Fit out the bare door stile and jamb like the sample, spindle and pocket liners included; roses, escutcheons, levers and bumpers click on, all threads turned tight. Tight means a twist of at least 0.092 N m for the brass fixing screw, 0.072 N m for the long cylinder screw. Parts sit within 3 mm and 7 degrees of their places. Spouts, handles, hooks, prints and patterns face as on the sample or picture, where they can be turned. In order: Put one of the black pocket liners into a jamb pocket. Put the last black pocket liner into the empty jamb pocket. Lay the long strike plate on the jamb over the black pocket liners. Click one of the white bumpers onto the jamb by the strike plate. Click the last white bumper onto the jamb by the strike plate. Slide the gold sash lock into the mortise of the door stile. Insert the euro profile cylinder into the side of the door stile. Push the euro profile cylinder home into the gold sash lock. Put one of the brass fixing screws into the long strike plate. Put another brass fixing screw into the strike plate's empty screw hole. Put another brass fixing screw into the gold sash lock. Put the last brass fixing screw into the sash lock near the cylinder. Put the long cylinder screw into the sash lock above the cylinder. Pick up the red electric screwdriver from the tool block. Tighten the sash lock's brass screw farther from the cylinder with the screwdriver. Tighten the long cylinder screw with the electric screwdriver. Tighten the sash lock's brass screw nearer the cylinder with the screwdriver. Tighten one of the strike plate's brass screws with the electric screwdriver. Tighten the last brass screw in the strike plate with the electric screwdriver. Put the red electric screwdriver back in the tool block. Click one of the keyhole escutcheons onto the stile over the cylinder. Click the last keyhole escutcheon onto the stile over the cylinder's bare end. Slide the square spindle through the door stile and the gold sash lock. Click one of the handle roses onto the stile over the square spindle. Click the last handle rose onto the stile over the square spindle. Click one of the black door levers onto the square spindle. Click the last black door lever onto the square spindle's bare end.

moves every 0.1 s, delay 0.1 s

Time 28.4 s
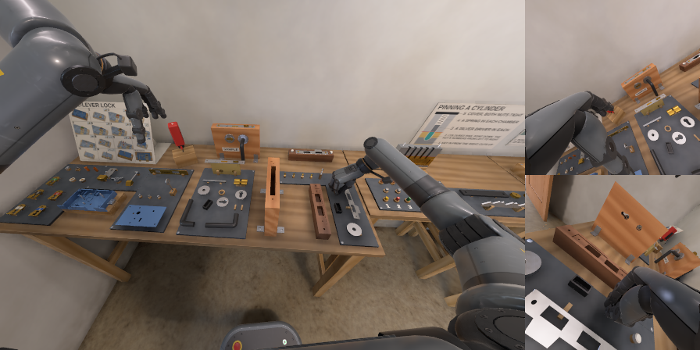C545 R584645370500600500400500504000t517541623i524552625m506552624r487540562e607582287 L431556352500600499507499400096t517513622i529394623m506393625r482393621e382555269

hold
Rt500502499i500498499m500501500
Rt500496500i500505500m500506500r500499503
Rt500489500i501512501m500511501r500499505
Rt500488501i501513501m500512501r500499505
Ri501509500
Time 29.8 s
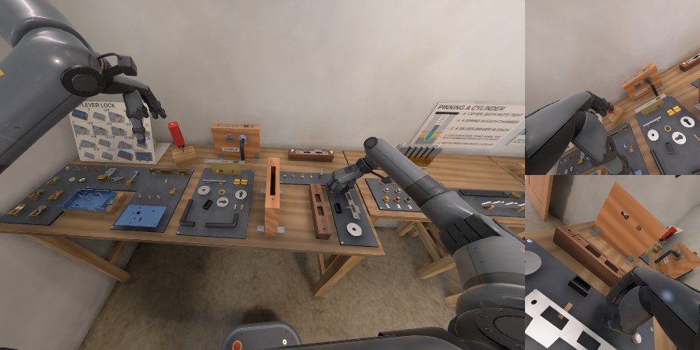C545 R584645370500600500400500504020t516529624i525565625m506565625r487540566e607582287 L431556352500600499507499400096t517513622i529394623m506393625r482393621e382555269

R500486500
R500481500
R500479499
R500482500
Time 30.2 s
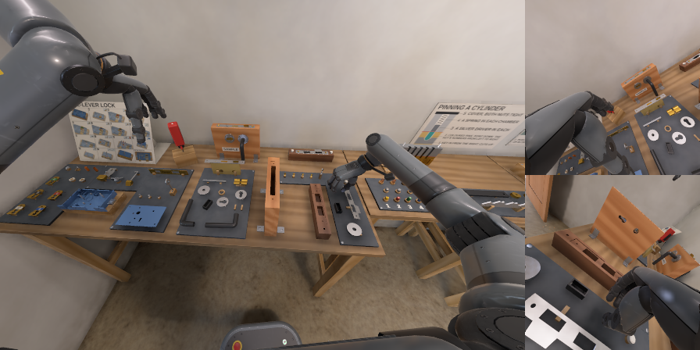C545 R584640371500600500400500504020t516529624i525565625m506565625r487540566e608580287 L431556352500600499507499400096t517513622i529394623m506393625r482393621e382555269

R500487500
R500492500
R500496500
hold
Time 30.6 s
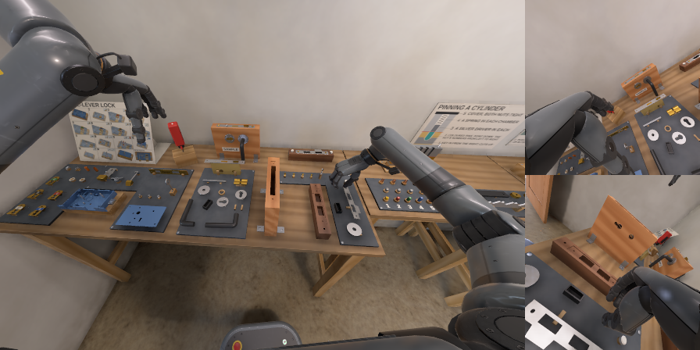C545 R584634371500600500400500504020t516529624i525565625m506565625r487540566e610578286 L431556352500600499507499400096t517513622i529394623m506393625r482393621e382555269

hold
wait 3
R499499494
R497499488
R496500479
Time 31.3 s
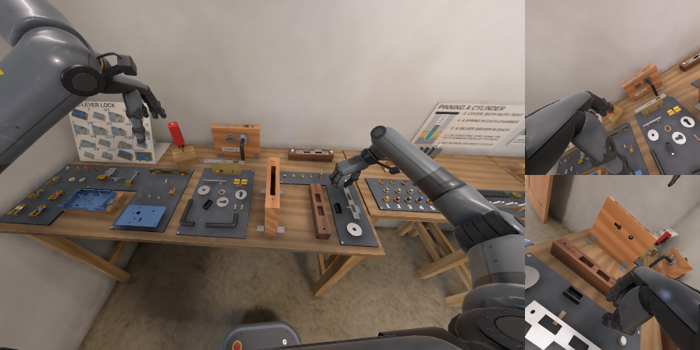C545 R584633370500600500400500504020t516529624i525565625m506565625r487540566e611577285 L431556352500600499507499400096t517513622i529394623m506393625r482393621e382555269

R495500473501500500500
R495500472
R495500474
R496500480
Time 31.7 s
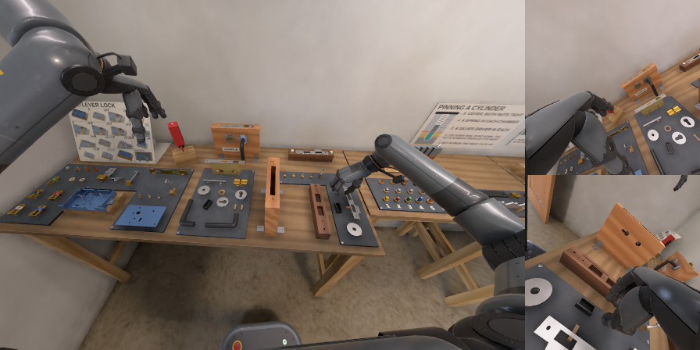C545 R582633360501600501400501504020t516529624i525565625m506565625r487540566e617577276 L431556352500600499507499400096t517513622i529394623m506393625r482393621e382555269

R497500487
R498500494500500500500
R499500497
hold
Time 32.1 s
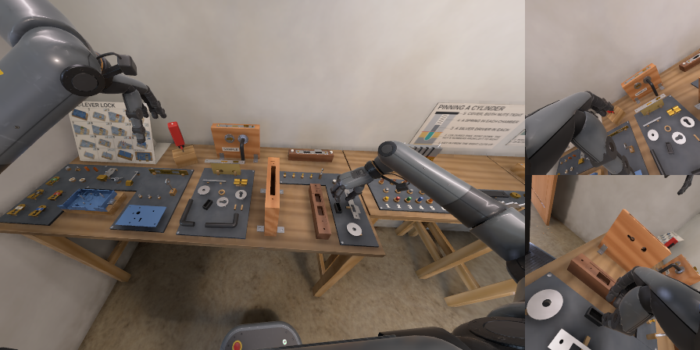C545 R580634353501600501400501504020t516529624i525565625m506565625r487540566e620576270 L431556352500600499507499400096t517513622i529394623m506393625r482393621e382555269

hold
hold
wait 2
R500507500e500499501
R501514500
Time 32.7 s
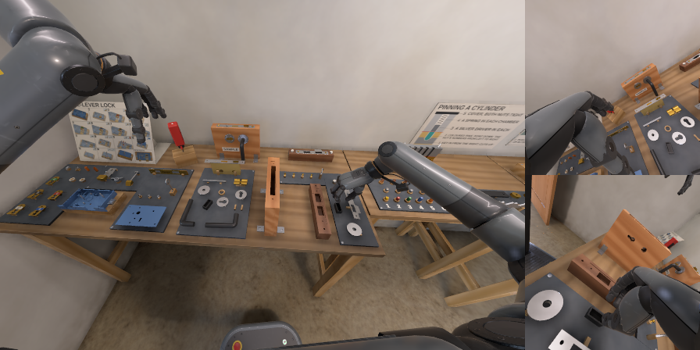C545 R580633353501600501400501504020t516529624i525565625m506565625r487540566e620576270 L431556352500600499507499400096t517513622i529394623m506393625r482393621e382555269

R501519500499501500500
R500521500
R500518500
R500512500
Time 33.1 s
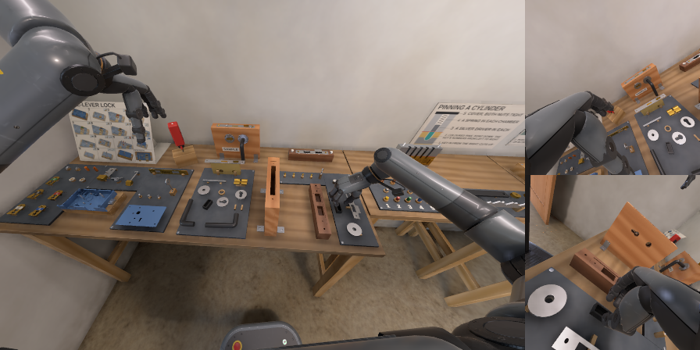C545 R580640353501600500400501505020t516529624i525565625m506565625r487540566e619578271 L431556352500600499507499400096t517513622i529394623m506393625r482393621e382555269

R500506500
R500503499
hold
R500501500
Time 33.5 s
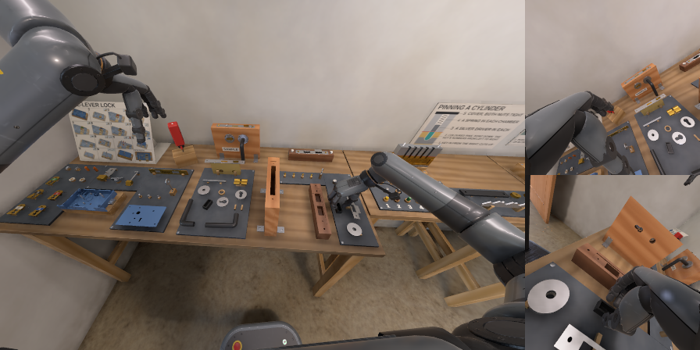C545 R580644353501600500400501505020t516529624i525565625m506565625r487540566e618580271 L431556352500600499507499400096t517513622i529394623m506393625r482393621e382555269

Rt500504500i500497500m500497500
Rt500506500i499494500m500494500
hold
Rt500505500i499494500m500494500
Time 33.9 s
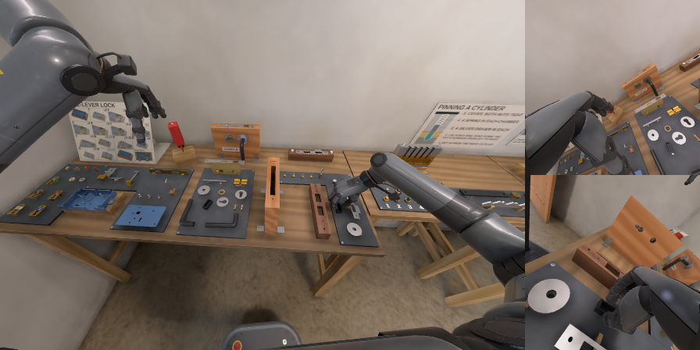C545 R580645353501600500400501505015t516531624i525563625m506563625r487540566e618580271 L431556352500600499507499400096t517513622i529394623m506393625r482393621e382555269

Rt501500500i499494500m500499500
Rt501504499i500498499m500498499
Rt501507498i500498499m500497498r500500498
Rt501510497i500496498m500495498r500500497
